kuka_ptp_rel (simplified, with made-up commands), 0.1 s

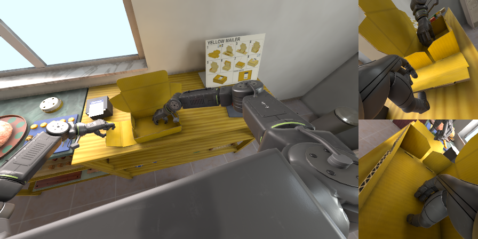R joints 66 29 -101 83 89 -31 -28, 492 -22 15, 0 0 -100, 25 97 0, 36, tips 11 15 104, 18 64 105, 3 64 105, -10 64 102, -23 66 92. L joints 34 54 -51 77 120 -54 -75, 495 250 50, 0 -31 -95, -39 88 -29, 17, tips 13 -18 91, 14 -60 91, 5 -36 62, -8 -34 55, -18 -33 50. Torso joints 797. Base. Head -17 58. Camera 115 -18 632, 51 -16 -85, -29 -96 0

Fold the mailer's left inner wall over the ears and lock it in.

R: GRIP(34.6)
L: PTP_REL {A1 1.00, A2 0.45, A3 -0.32, A4 2.85, A5 -1.48, A6 0.78, A7 3.52}
L: GRIP(16.3)
